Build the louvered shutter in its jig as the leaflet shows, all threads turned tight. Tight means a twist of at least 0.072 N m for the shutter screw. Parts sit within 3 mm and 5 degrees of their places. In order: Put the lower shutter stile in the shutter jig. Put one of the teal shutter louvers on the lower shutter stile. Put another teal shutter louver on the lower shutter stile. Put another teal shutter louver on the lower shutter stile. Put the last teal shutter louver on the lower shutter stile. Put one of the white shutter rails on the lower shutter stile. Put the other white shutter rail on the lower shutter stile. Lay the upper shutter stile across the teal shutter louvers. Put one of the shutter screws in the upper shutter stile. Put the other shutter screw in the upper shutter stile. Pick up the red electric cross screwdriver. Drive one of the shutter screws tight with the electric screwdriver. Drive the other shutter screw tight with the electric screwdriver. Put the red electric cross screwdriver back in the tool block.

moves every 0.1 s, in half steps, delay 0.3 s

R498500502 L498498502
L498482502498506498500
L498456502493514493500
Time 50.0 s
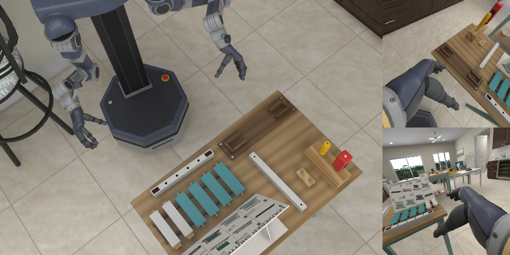C565 R377895423578553466485464408096t515488623i521606624m504606625r487607622l472604602e344933520 L510895484477570433410459488096t515512623i521394624m504394625r487393622l472396602e503886583

L495430506489518491500
L493410509489522489500e509466511
L491402513487526487500e507464513
L490408517485528486500e501476514
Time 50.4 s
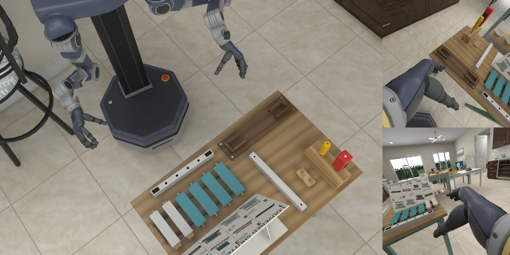C565 R377895423578553467485464408096t515488623i521606624m504606625r487607622l472604602e344933520 L509889484475569432408462495096t515512623i521394624m504394625r487393622l472396602e504885584

L490424519485530486500e494492516
L488440517486530484500
L488458515486528484500
L489474513484528482500
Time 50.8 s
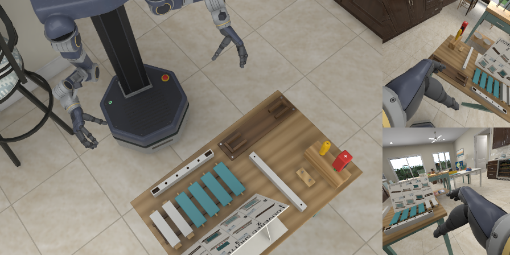C565 R377895423578553466485464408096t515488623i521606624m504606625r487607622l472604602e344933520 L508869487468565431406472517096t515512623i521394624m504394625r487393622l472396602e505878587

L491490511484528480500
L491504507486526480500
L492522501486524478500
L495538493487522474500
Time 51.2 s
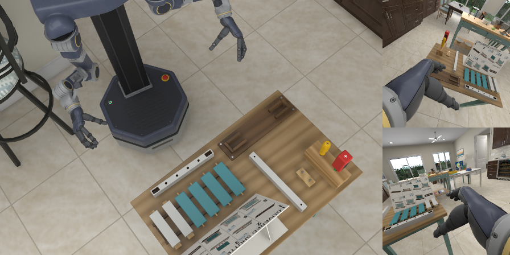C565 R377895423578553466485464408096t515488623i521606624m504606625r487607622l472604602e344933520 L505861490461562432409487540096t515512623i521394624m504394625r487393622l472396602e502882589

L498556482487516473500e452578495
L501572470487510471500e441584490
L506582460487504469500e432586481
L509584453487498467500e426582472
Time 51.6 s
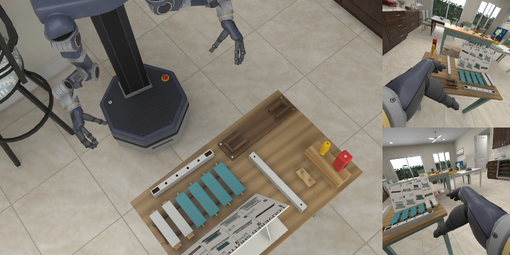C565 R377895423578553466485464408096t515488623i521606624m504606625r487607622l472604602e344933520 L505867489460562433417508556096t515512623i521394624m504394625r487393622l472396602e495896589

L507570454489494467500e429570471
L506550462489492469500e434554473
L502530478492492477500e453534483
Le479514492
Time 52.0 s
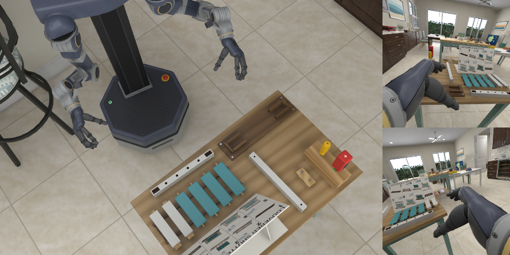C565 R377895423578553467485464408096t515488623i521606624m504606625r487607622l472604602e344933520 L507885479474563427424532556096t515512623i521394624m504394625r487393622l472396602e481914585

L498500500
hold
hold
hold
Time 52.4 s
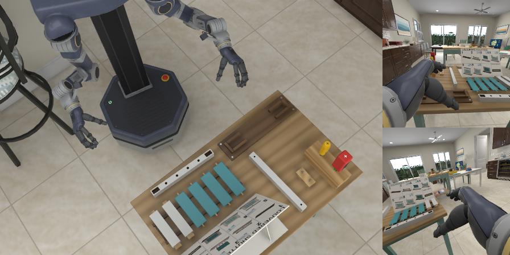C565 R377895423578553466485464408096t515488623i521606624m504606625r487607622l472604602e344933520 L508891475485563424426545551096t515512623i521394624m504394625r487393622l472396602e471922581

hold
L498496504
hold
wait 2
R498494500 L498496500
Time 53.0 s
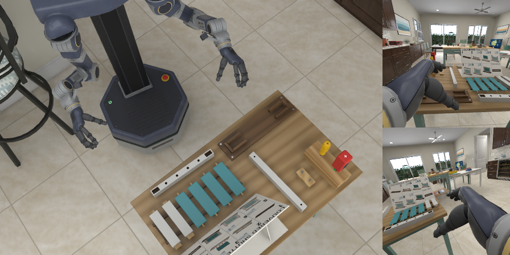C565 R377895423578553466485464408096t515488623i521606624m504606625r487607622l472604602e344933520 L508891475485563424426544551096t515512623i521394624m504394625r487393622l472396602e471922581

R498484500e500486498 L498484500e500486500
R498472502e500470502 L498470502e498470500
R498460502e500460500 L498458504e500460502
R500450502e499460492 L498450502e506456501
R498446502e499460488 L498448500e510454499
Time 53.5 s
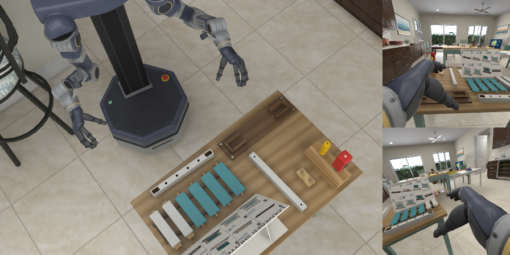C565 R377893423578553466485464408096t515488623i521606624m504606625r487607622l472604602e344932519 L508889475485563424426544551096t515512623i521394624m504394625r487393622l472396602e472920581

R498454502e501460494 L498454500e504458500
R498460502e500460502 L500458502e500460500
R500462502e500460502 L498460502e498460500
R498460502e500460502 L498460502e498462500
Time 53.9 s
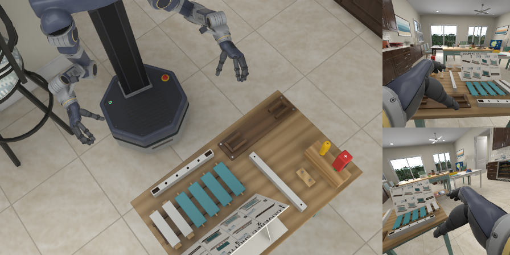C565 R377883423578553466485464408096t515488623i521606624m504606625r487607622l472604602e344923518 L508879475485563424426544551096t515512623i521394624m504394625r487393622l472396602e473911581

R498460500e500460500 L498458502e500460500
R498458500e500460500 L498458502e500460500
R498458502e500460500 L498458502e500460500
R498460502e500460502 L498460502e498460500
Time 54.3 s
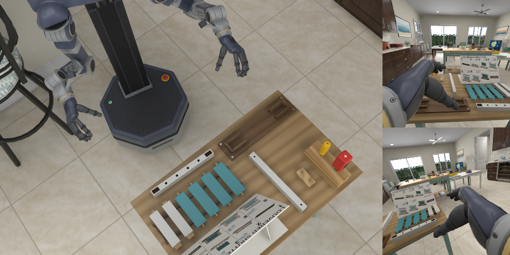C565 R377874423578553466485464408096t515488623i521606624m504606625r487607622l472604602e344914518 L508870475485563424426544551096t515512623i521394624m504394625r487393622l472396602e473902581

R500466502e501458508 L500464502e494462501
R498476502e501462514 L500474502e488470501
R498488502e501480510 Le490486499
hold
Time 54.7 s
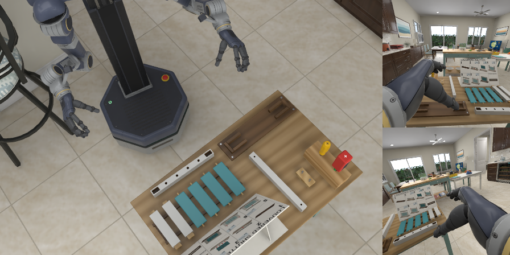C565 R377865423578553466485464408096t515488623i521606624m504606625r487607622l472604602e344905518 L508861475485563424426544551096t515512623i521394624m504394625r487393622l472396602e473893581

hold
hold
hold
hold
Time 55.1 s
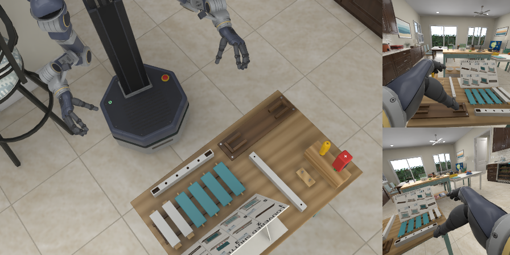C565 R377862423578553467485464408096t515488623i521606624m504606625r487607622l472604602e344900520 L508858475485563424426544551096t515512623i521394624m504394625r487393622l472396602e471889581

B505502503
B516506510
B528510517
B538514523
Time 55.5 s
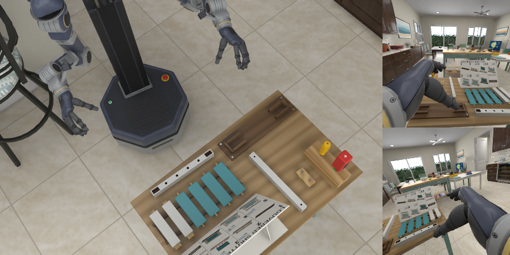C565 R377862423578553467485464408096t515488623i521606624m504606625r487607622l472604602e344900520 L508858475485563424426544551096t515512623i521394624m504394625r487393622l472396602e471889581

B546518528
L504502496 B552521531
B554522533
B554521534
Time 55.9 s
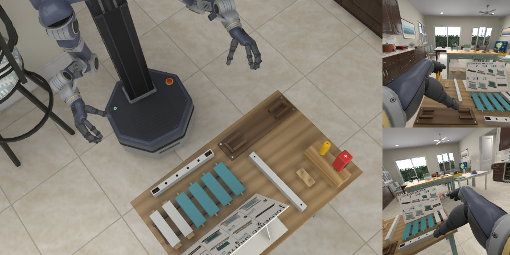C565 R395862413580553471490464407096t515488623i521606624m504606625r487607622l472604602e354900510 L522857473490563423423544547096t515512623i521394624m504394625r487393622l472396602e478889577

B551520532
B546518529
B539515524
B530511518
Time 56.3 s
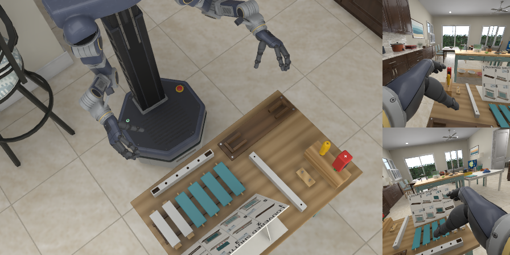C565 R429862398582553479500464407096t515488623i521606624m504606625r487607622l472604602e377900490 L550858470497563422419544539096t515512623i521394624m504394625r487393622l472396602e494889570

B518507511
B507503504
hold
hold
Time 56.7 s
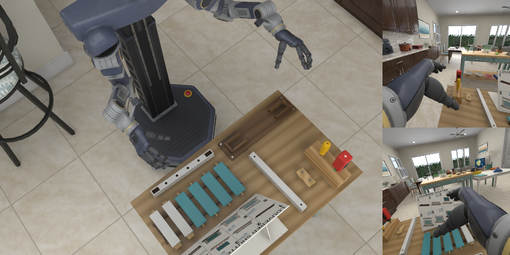C565 R452862390583553485506464407096t515488623i521606624m504606625r487607622l472604602e396900477 L568858470502563422417544533096t515512623i521394624m504394625r487393622l472396602e506889565

hold
hold
hold
hold
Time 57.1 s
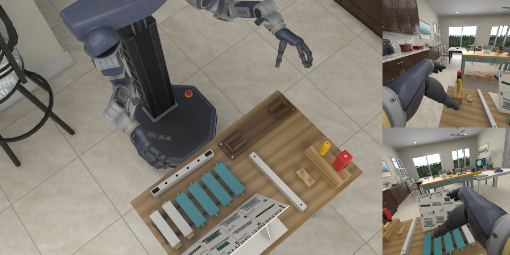C565 R451862390583553485506464407096t515488623i521606624m504606625r487607622l472604602e398900476 L567857470503563422417544533096t515512623i521394624m504394625r487393622l472396602e507889565

hold
hold
hold
R500524496502496504500t500505501i500496501m500495500r500495500l500497502
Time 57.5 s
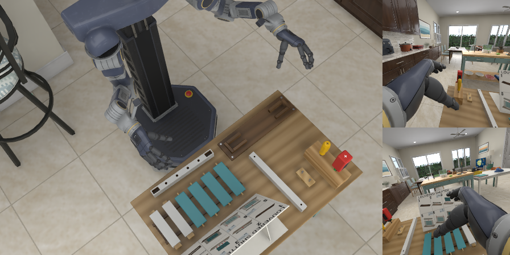C565 R452862390583553485507464407096t515488623i521606624m504606625r487607622l472604602e398900476 L568858470503563422417544533096t515512623i521394624m504394625r487393622l472396602e508889565

R503552492505490511500t500512501i500488501m500488500r500488500l500491505
R503576492507486515500t500511501i500487501m500488500r500488500
R502590496506486517500t500513500i500489500m500488500r500488500l501491504
R504598500508484519500t500512500i500489500m500488500r500488500l501490503
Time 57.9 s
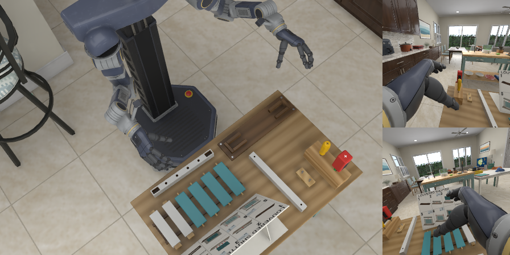C565 R452866389582555488510465407096t515491624i521603625m504603625r488604622l472603603e398900476 L568858470503563422417544533096t515512623i521394624m504394625r487393622l472396602e508889565

R506600505510480521500t500512500i500489500m500488500r500488500l501490502
R505598509509478525500t500504500i500499500m500499500r500495500l500494501
R505596513509478527500t501514499i500494500m500497500r500496500l500495500
R507596515509480527500t500499500i500499500m500499500r500497500
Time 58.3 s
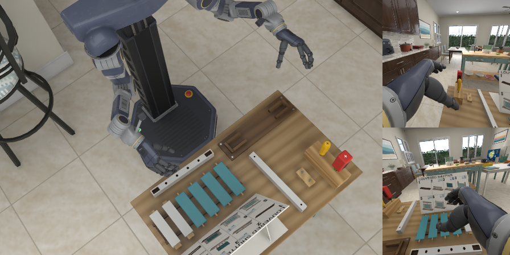C565 R453887389575566501525473407065t515507624i521586626m504587625r488587622l473589609e397900478 L568858470503563422417544533096t515512623i521394624m504394625r487393622l472396602e508889565

R506598517507480527500t500511499i500492499m500494499
R505598515505482527500t499498500i500498500m500497500
R503596512504484524500t500509499i500496500m500498500
R503582508504486521500t500496500i500501500m500499500
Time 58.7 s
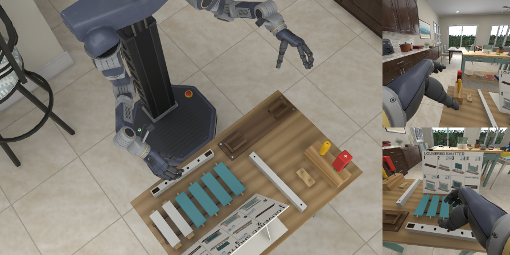C565 R455909392559579517544486411052t515515624i521581626m504583625r488581622l473582609e397900477 L568858470503563422417544533096t515512623i521394624m504394625r487393622l472396602e508889565

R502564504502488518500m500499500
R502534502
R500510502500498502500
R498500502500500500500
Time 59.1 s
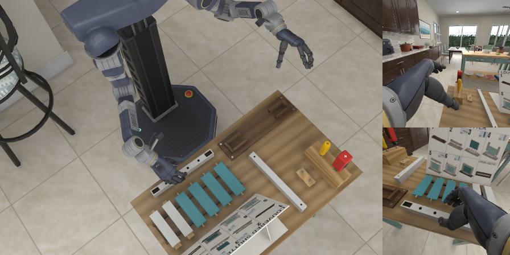C565 R455929395542587526556498417046t515518624i521578625m504580625r488580622l473582609e397900475 L568858470503563422417544533096t515512623i521394624m504394625r487393622l472396602e508889565

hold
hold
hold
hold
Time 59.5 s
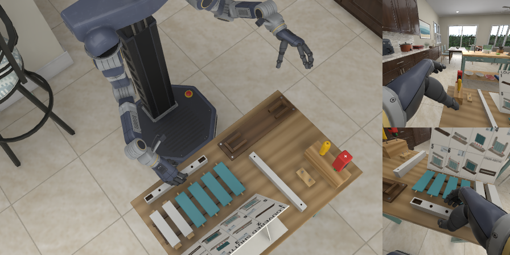C565 R455932395538588527558500419050t515515624i521579625m504580625r488580622l473582609e397900474 L568858470503563422417544533096t515512623i521394624m504394625r487393622l472396602e508889565

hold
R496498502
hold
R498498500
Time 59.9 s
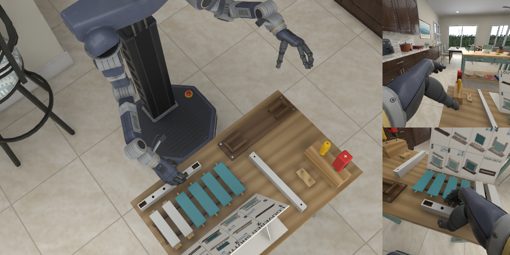C565 R455932395538588527558500418050t515515624i521579625m504580625r488580622l473582609e397900474 L568858470503563422417544533096t515512623i521394624m504394625r487393622l472396602e508889565

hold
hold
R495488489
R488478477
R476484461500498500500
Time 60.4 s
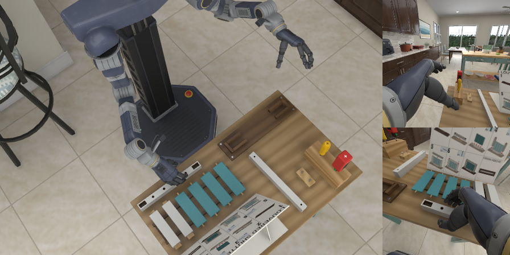C565 R455932395538588527558500418050t515515624i521579625m504580625r488580622l473582609e397900474 L568858470503563422417544533096t515512623i521394624m504394625r487393622l472396602e508889565

R468500455500496500500
R470512463
R474518479
R485512492500500500500
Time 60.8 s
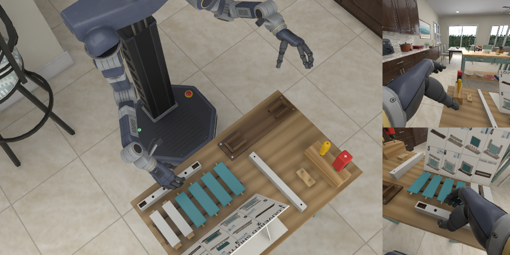C565 R452929389538588527559500419050t515515624i521579625m504580625r488580622l473582609e399901469 L568858470503563422417544533096t515512623i521394624m504394625r487393622l472396602e508889565

R494504497
R498500500
hold
hold
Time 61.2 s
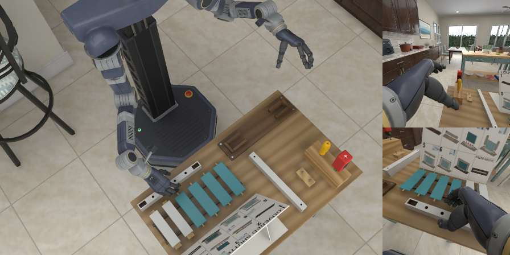C565 R447932384538588528559500420050t515515624i521579625m504580625r488580622l473582609e400900465 L568858470503563422417544533096t515512623i521394624m504394625r487393622l472396602e508889565

R500514502
R500530502
R500534502
R498530502
R498526502
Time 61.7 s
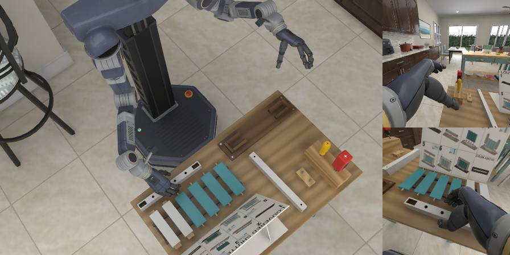C565 R447934384538588528559500419050t515515624i521579625m504580625r488580622l473582609e400900465 L568858470503563422417544533096t515512623i521394624m504394625r487393622l472396602e508889565

R498522502
R498514502
hold
hold
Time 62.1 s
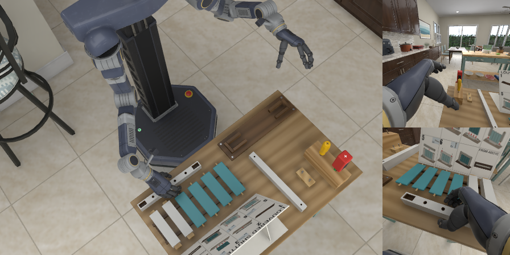C565 R447941384538588528559500420050t515515624i521579625m504579625r488580622l473582609e399900466 L568858470503563422417544533096t515512623i521394624m504394625r487393622l472396602e508889565

Rt500504500i500496500m500496500r500496500l500496500
Rt500512500i500488500m500488500r500488500l500488500
Ri500488500m500488500r500488500l500488500
Rt500510500i500488500m500488500r500488500l500489500
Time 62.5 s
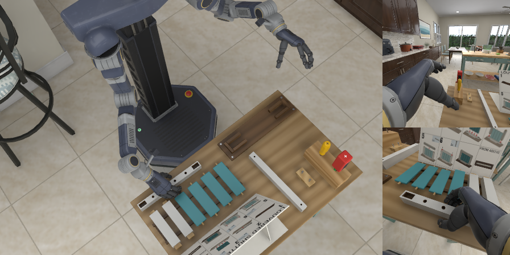C565 R447942384538588528559500420050t515515624i521579625m504579625r488580622l473582609e399900466 L568858470503563422417544533096t515512623i521394624m504394625r487393622l472396602e508889565

Rt500509500i500495500m500495500r500495500l500495500
Rt500502500i500495500m500495500r500495500l500495500
Rt500504499i500497499m500498499r500494500l500495500
Rt502516495i500490497m500495498r500497499
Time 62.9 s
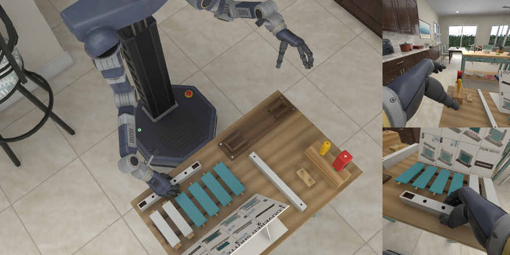C565 R447942384538588528559500420024t515527624i521566625m504566625r488566622l473568609e399901466 L568858470503563422417544533096t515512623i521394624m504394625r487393622l472396602e508889565

Rt503529489i499485495m500493497r500496499l500497500
Rt503532487i499484494m500492497r500495498
Rt503532487i499482494m500490497r500496499l500498500
hold
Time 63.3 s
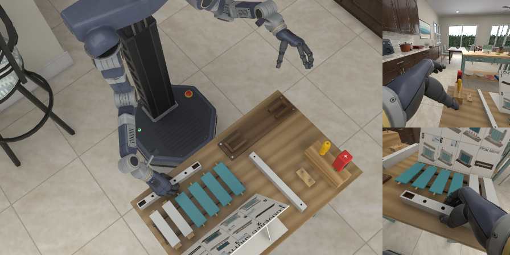C565 R447942384538588528559500420022t516527624i521564625m504564625r488564622l473563609e399900466 L568858470503563422417544533096t515512623i521394624m504394625r487393622l472396602e508889565

Rl501497499
Rt502529488m501491496
Rt501527489i499483494
R500494502t501525491i499484495m501492497l500499500
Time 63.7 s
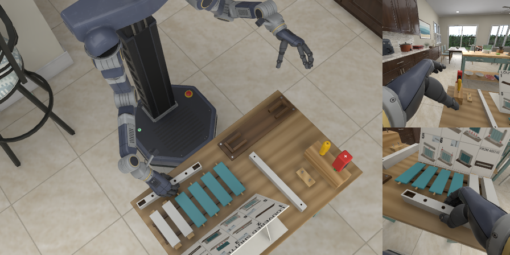C565 R447942384538588528559500420020t516529624i521564625m503564625r487563622l472562610e399900466 L568858470503563422417544533096t515512623i521394624m504394625r487393622l472396602e508889565

R500472502t500524491i500485495m500493497
R502446502t500524492i500485495
R513436511
R532444525500498500500t500523492
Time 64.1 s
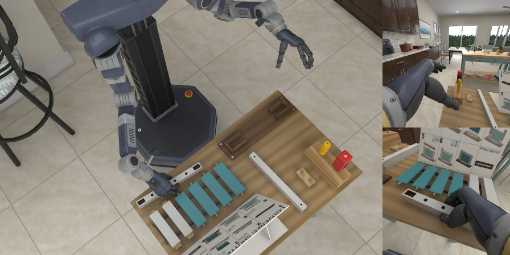C565 R447941385538588528559500420020t516529624i520564626m504563625r487562622l472561609e399901466 L568858470503563422417544533096t515512623i521394624m504394625r487393622l472396602e508889565

R556466542
R577484554500498500500
R584494561
R586496561
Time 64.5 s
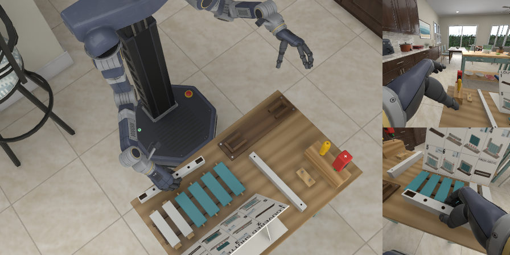C565 R453929388538588528560500420020t516528624i521564625m503563625r487562622l472561609e399901467 L568858470503563422417544533096t515512623i521394624m504394625r487393622l472396602e508889565

R586498561t499524491
R586498559
R587500557500498498500
R587500557
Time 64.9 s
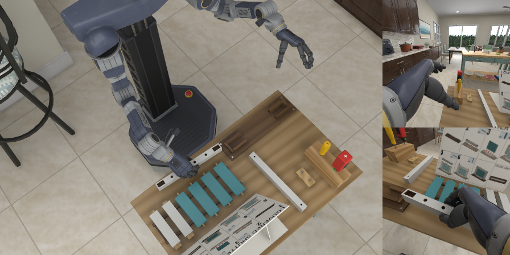C565 R472928401537588528560500420020t516528624i521564625m503563625r487562622l472561609e397901472 L568858470503563422417544533096t515512623i521394624m504394625r487393622l472396602e508889565

R586498559
R586496559
R586498559500500500500
R587496557
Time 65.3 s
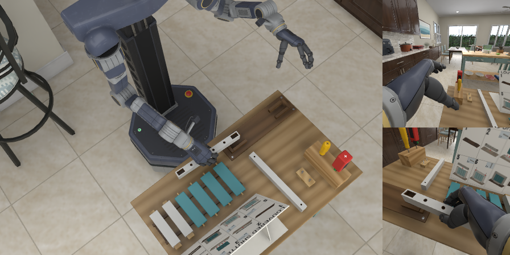C565 R491929414537588529561500421020t516528624i521564625m503563625r487562622l472561609e397901470 L568858470503563422417544533096t515512623i521394624m504394625r487393622l472396602e508889565

R586494559
R584494561
R584496561t498524492l501499500
R584496561e562482464
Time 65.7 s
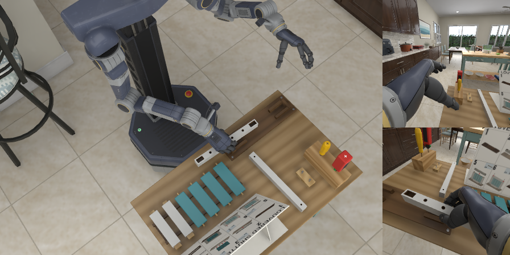C565 R511928427537588529561500421020t516528624i521564625m503563625r487562622l472561609e403900463 L568858470503563422417544533096t515512623i521394624m504394625r487393622l472396602e508889565

R582496561
R578498558
R563508553
R542516538
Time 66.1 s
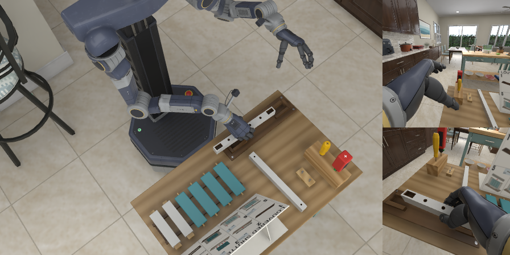C565 R530928441537588529561500421021t515528624i521563625m503563625r487562622l473562609e415897455 L568858470503563422417544533096t515512623i521394624m504394625r487393622l472396602e507889565

R520512518
R504502504500498498500
hold
R496498500500500500500
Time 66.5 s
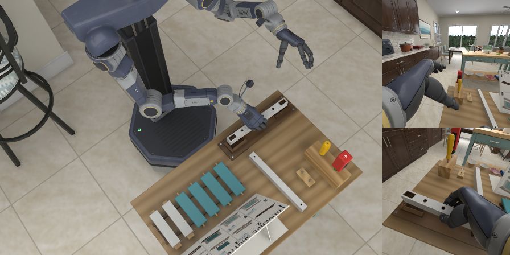C565 R543931451537588529561500421021t515528624i521563625m503563625r487562622l473562609e428893453 L568858470503563422417544533096t515512623i521394624m504394625r487393622l472396602e507889565

hold
hold
R498508500498496500500
R496516498496492500500
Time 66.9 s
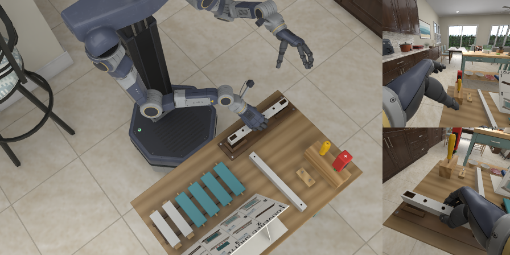C565 R543931451537588529562500421021t515528624i521563625m503563625r487562622l473562609e429892453 L568858470503563422417544533096t515512623i521394624m504394625r487393622l472396602e507889565

R496520498m501494498l499499500
R496518498498498500500
R498516500
R498518502i500487496l500498499
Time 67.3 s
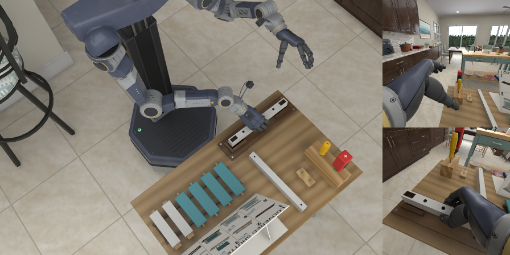C565 R543933451536589529564499424021t515528624i521563625m503563625r487562622l473562609e428892453 L568858470503563422417544533096t515512623i521394624m504394625r487393622l472396602e507889565

R498516502
R496516500
hold
R498502500
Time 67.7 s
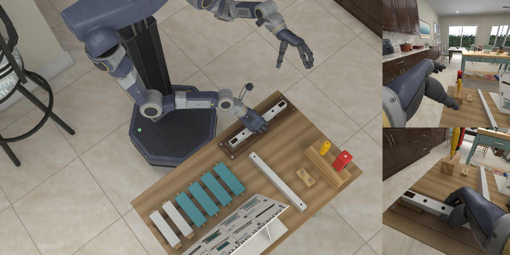C565 R543938451536589529565498424021t515528624i521563625m504563625r487563622l472561609e428893453 L568858470503563422417544533096t515512623i521394624m504394625r487393622l472396602e507889565

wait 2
Rt499512497i499494498m500497499r500499500l500499500
Rt500499500i500499500m500499500r500499500l500500501
Rt500499500i500502500m500502500r500502500l500502500
Rt500498500i501503500m500503500r500503500l500502500
Rt500497500i500504500m500504500r500505500l500504499
Rt500493500i500508500m500508500r500506500l500509500
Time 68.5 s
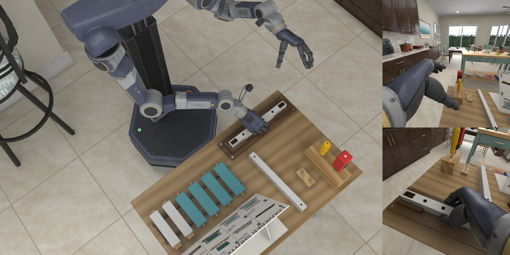C565 R543939451536589529565498424023t515526624i521564626m504563625r487563622l472562610e428893453 L568858470503563422417544533096t515512623i521394624m504394625r487393622l472396602e508889565

Rt500493500i500509500m500509500r500514500l500511500
Ri500507500r500514500l500512500
Rt500499500m500504500r500513500
Rr500508500
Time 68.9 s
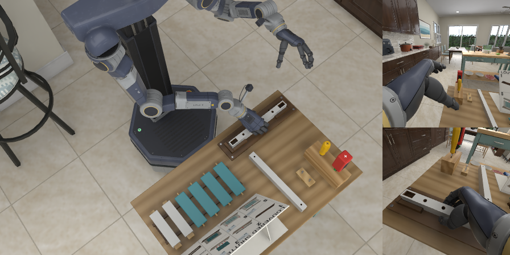C565 R543939451536589528565498424034t515521624i521570626m504570625r488566621l472569609e428893453 L568858470503563422417544533096t515512623i521394624m504394625r487393622l472396602e508889565

hold
Rr500502501
Rr500500501
Rr500499501
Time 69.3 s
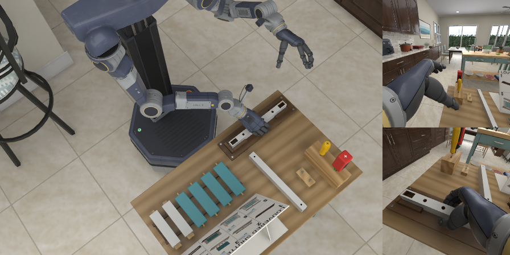C565 R543940451536589528565498424042t515518624i521575625m504575625r488581621l472578609e428893453 L568858470503563422417544533096t515512623i521394624m504394625r487393622l472396602e508889565

Rr499498501
Rr499497501
Rr499496500
R496490502
R494472499r500496500
R494456497r500498500
R494452497
R496462500
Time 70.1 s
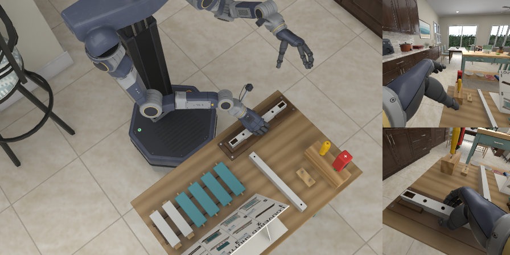C565 R543938451536589528565498424042t515518624i521575625m504575625r487577622l472578609e428893453 L568858470503563422417544533096t515512623i521394624m504394625r487393622l472396602e508889565

R498480500
hold
hold
hold
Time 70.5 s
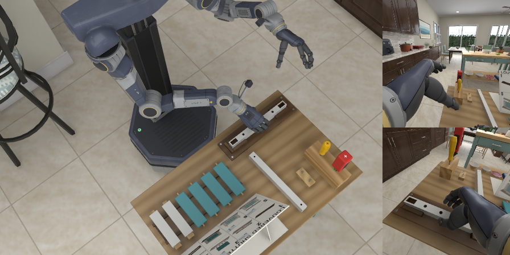C565 R542930450536589529565498424042t515518624i521575625m504575625r487576622l472578609e428893453 L568858470503563422417544533096t515512623i521394624m504394625r487393622l472396602e507889565

Rt500499500i499502500m500499500
Rt500493501i498509501m500491497r501495498l501498500
Rt500482501i497520501m501477480r501480487l503485497
Rt500476500i495524499m502471461r502465464l505468484
Rt500477498i495520497m502479456r502471455l506464462
Rt500486497i497511497m501492472r502486463l504478457
